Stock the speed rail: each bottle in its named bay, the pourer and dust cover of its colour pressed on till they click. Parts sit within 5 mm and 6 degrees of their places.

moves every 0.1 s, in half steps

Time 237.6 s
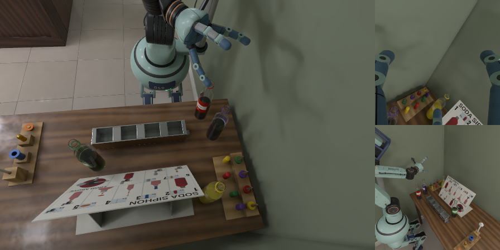C564 R531585337572512432431504427142t500418647i571541647m429541647e488556465

hold
R500496500
R500484500e500484502
R500468502e498468500
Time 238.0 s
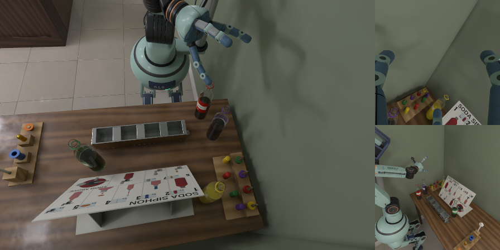C564 R531582338572512432431504427142t500418647i571541647m429541647e488555465

R500458500e498458502
R500450498e498460502
R500452500e500462502
R500458500e500462500
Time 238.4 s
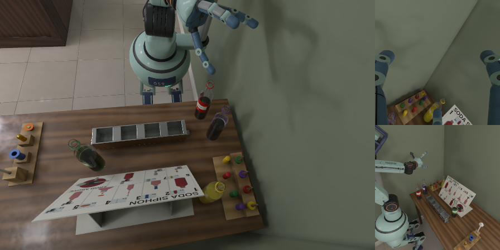C564 R531572338572512432431504427142t500418647i571541647m429541647e488547465

R500462500e500462500
R500460498e500462500
R500460498e500462500
R500460500e500462500
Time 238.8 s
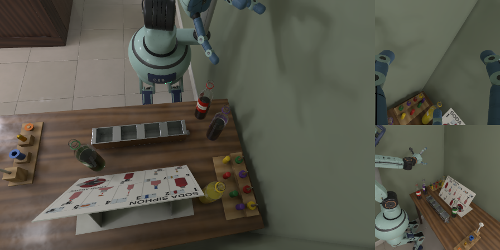C564 R531563337572512432431504427142t500418647i571541647m429541647e487538465

R500460500e500462500
R500460500e500460500
R500470500e500460498
R500484500e500468496
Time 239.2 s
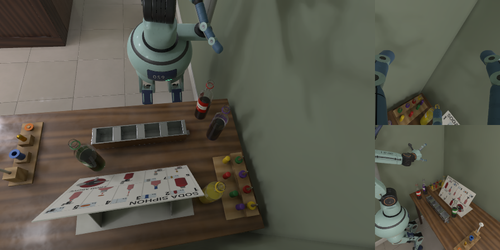C564 R531555337572512432431504427142t500418647i571541647m429541647e487530465

hold
hold
hold
hold
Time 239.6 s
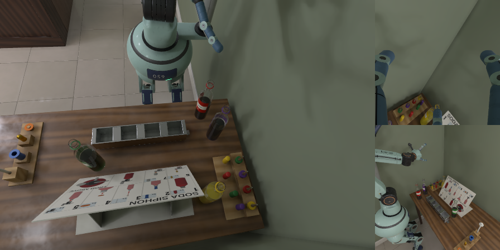C564 R531555338572512432431504427142t500418647i571541647m429541647e487528465

hold
R501504494502500502500t500505500i496498500m504498500
R503510492502500506500
R505518484505502514500t500504500i496498500m504498500
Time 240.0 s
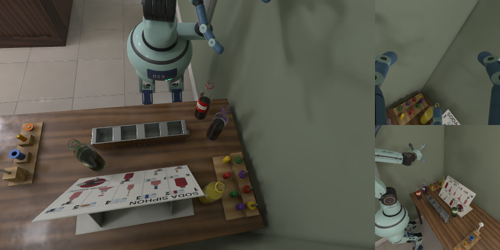C564 R531557336572516432431503428138t500423647i567539647m433539647e487527464

R506526475510502519500t500503500i497498500m503498500
R509538467514502525500t500503500i497498500m503498500
R511546461516504529500t500501500i500499500m500500499
R510550457517504531500t500510502i486492503m514492503
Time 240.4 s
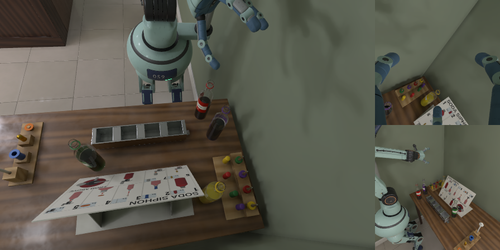C564 R533566328565537434430497429132t500426647i564537647m436537647e483525456

R510552455515504533500t500501500i499500500m501500500
R512554453515504533500t500511502i485492502m516491502
R514558453513504533500t500496499i506503498m494503498
R514562451513504533500
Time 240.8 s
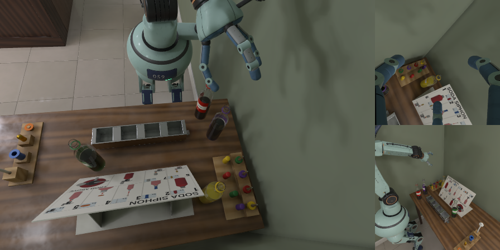C564 R536580318552559437430487430118t500431648i557533649m443533648e481522441

R516562451513504533500
R516566449511506533500t500498499
R516568449511506533500
R516570451511506533500
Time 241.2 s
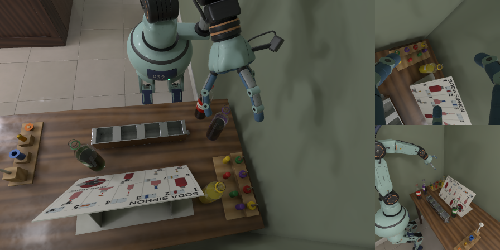C564 R538593308535573442432477430130t500427647i563536647m437536647e485522423

R516570451509508533500
R516568453507508534500
R516566454505508534500
R516566456505510534500
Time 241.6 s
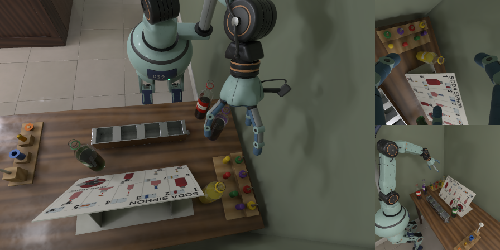C564 R542611297509584446436463432130t500427647i563536647m437536647e494527404

R519568458503510534500
R519568458501510534500
R517568460501510534500
R517568462501510534500
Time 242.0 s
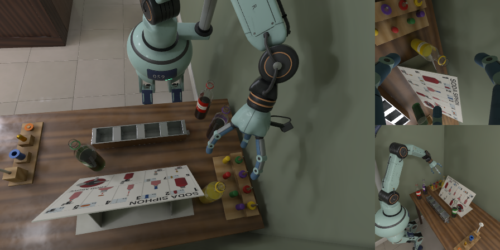C564 R545626288483584448443448436130t500427647i563536647m437536647e508537387

R515564465501510532500
R512556471500508528500
R506546477500506522500
R501532486499504516500
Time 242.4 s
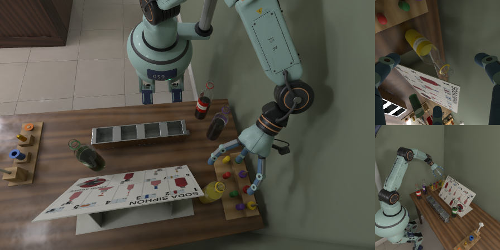C564 R547638282463579450451438439130t500427647i563536647m437536647e520550376

R499518492499502510500
R500508496
hold
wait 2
Ri487493501m514492501
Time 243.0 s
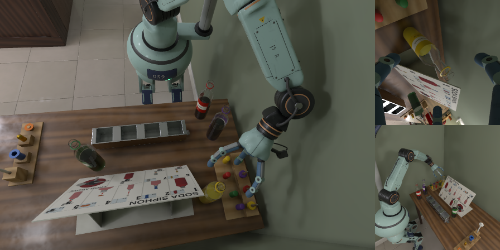C564 R546639281461577450452436439130t500427647i563536647m437536647e522553374

Ri482490502m519489502
Ri483490501m518490501
Ri486492499m514492499
Ri491495498
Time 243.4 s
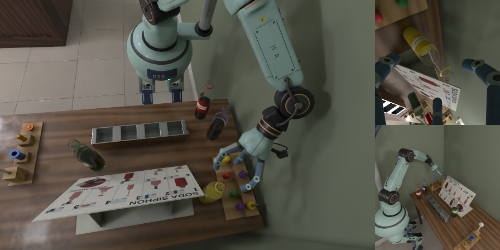C564 R546639281461577450452436439100t500427647i544525648m457525648e522553374

Rm504498499
hold
hold
hold
R498508498
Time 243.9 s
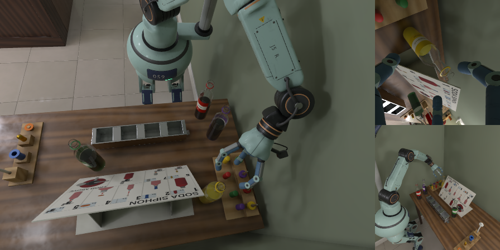C564 R546639281461577450452436439093t500427647i539522646m461523647e522552374

R496518494
R489534489
R485548483
R480562478
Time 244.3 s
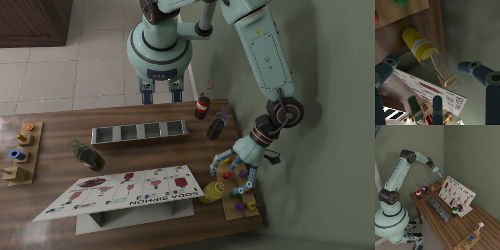C564 R544646279461577450452437439093t500427647i539522646m461523647e523556371

R478568474
R478562476
R480550478
R482542481
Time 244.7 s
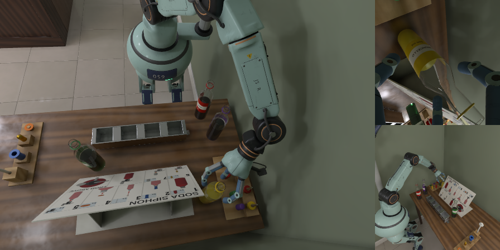C564 R539661273461577450452437439093t500427647i539522646m461523647e523563365

R484534481
R486532481
R486530481
R487522485
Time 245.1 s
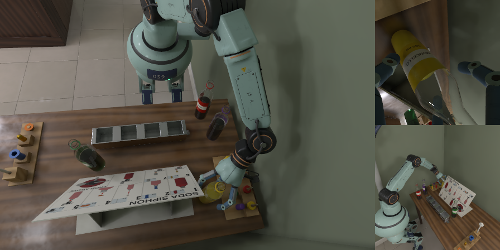C564 R536668269461577450452437439093t500427647i539522646m461523647e523568361

R491516491
R496508494
hold
hold
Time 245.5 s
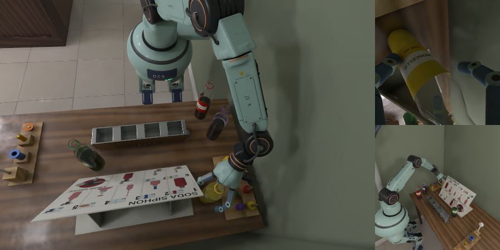C564 R535669268461577450452436439093t500427647i539522646m461523647e523570360

R500500500
Rt500506500i492495500m508495500
Ri489494503m512493503
Rt500506500i490495504m510494504
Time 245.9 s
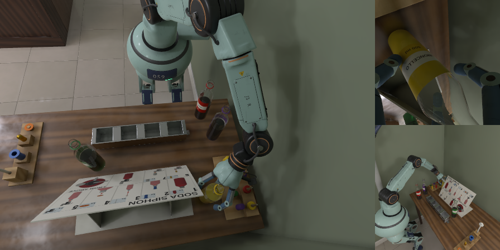C564 R535669268461577450452437439079t500431646i532518648m468518649e523570360

Rt500503500i490494503m510494503
Rt500499501i487493501m514492500
Rt500495500i485491498m516491497
Rt500492500i484491497m517490496
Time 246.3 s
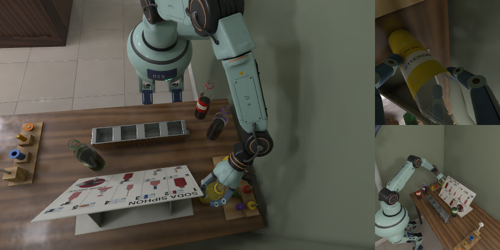C564 R535669268461577450452437439060t500428647i519511650m482510650e523570360

Rt500493500i483490495m514492496
Rt500498500i483490494m517491494
Rt500507500i484490493m517491493
Rt500509500
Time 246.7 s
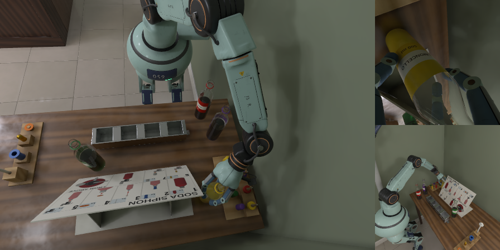C564 R535669268460577449453436440057t500425646i516508650m486508650e523570360

Rt500511500m515492493
Rt500512500m514491493
R500500502t500517501i486493493m513492493
R500490500t500528502i474485484m525485484
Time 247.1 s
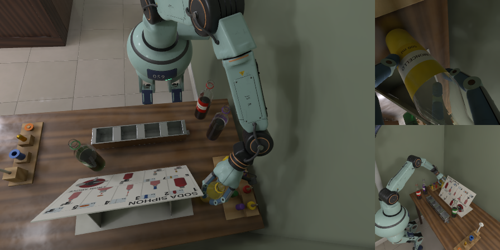C564 R535669268461577450452436439054t500429645i515509650m486508650e523570360

R500478500t500537500i464479472m536479472
R500454506t500540498i460477467m539477467
R503436518500498500500t500539498
R507422538500496500500i462477468m537476468
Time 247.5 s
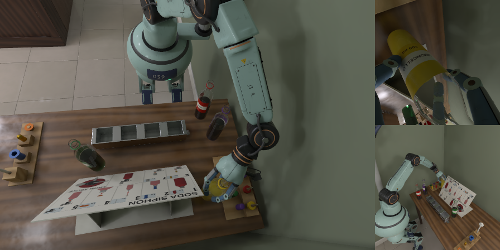C564 R535661269461577449453436439052t500431645i514510650m487510650e521564363

R509416555502494500500
R501416566502494500500
R492420571502496500500
R480422572502496500500
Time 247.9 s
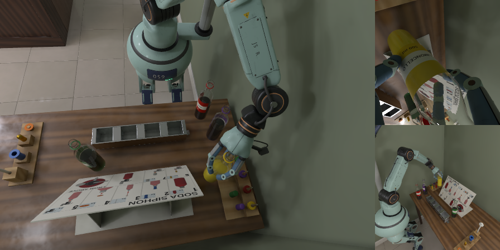C564 R535641285464577448456436437052t500431645i514510650m487510650e516548376

R468428571502496500500
R447444563502496500500
R426462552502496500500
R409482540
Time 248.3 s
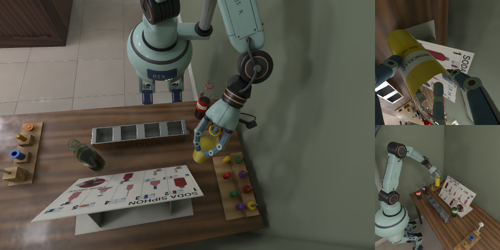C564 R522631297466577447458437435052t500431645i514510650m487510650e505535390

R402496528502498500500
R399506520
R399510518502498500500
R411508517
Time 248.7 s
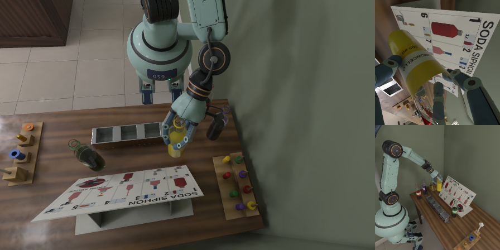C564 R500633302467578447459437434052t500432645i514510650m487510650e496529397

R427506516
R451504510
R472502506
R488500503
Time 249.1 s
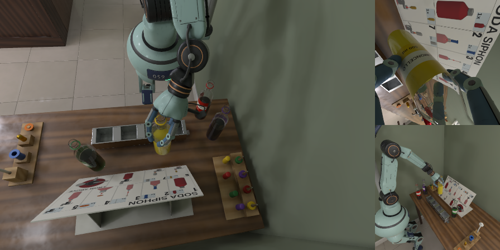C564 R491634304467578447459437433052t500432645i514510650m487510650e492528400

R496498502502500500500
hold
hold
Ri462478469 B499500500
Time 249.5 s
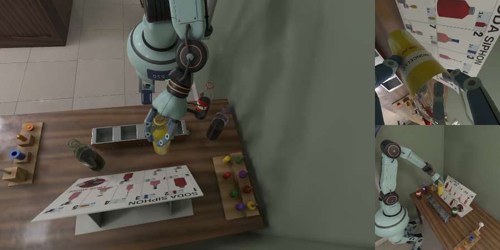C564 R490634304467578447459438433052t500432645i514510650m487510650e492528400

B493496500
B482490501
B469483502
B459478503
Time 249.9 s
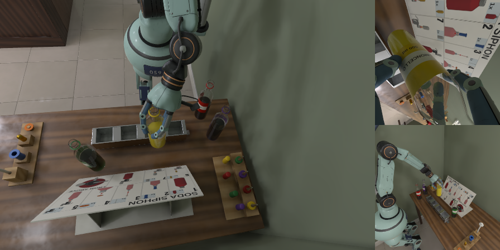C564 R485634312467578447460438433052t500432645i514510650m487510650e487528407

B452474503
B449473504
B450473504
B454475503
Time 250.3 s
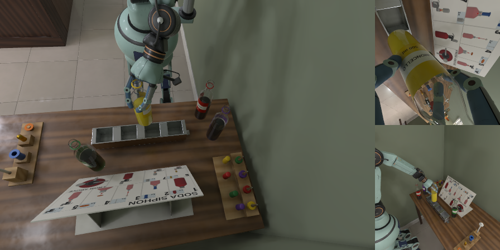C564 R471634334468578447460438433052t500432645i514510650m487510650e473528427

Rm538476468 B462480502
B473485502
B486492501
hold
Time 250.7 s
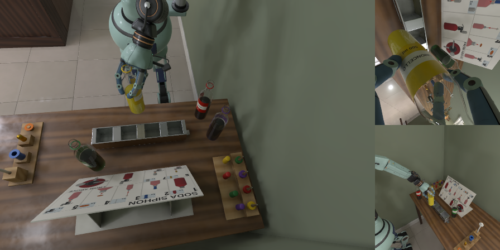C564 R464634343468578446461438432052t500432645i514510650m487510650e465528439

hold
hold
hold
hold
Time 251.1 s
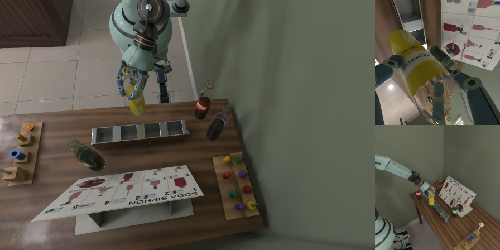C564 R465634342468578447461438432052t500432645i514510650m487510650e465528439

hold
hold
R502500494
R503504488
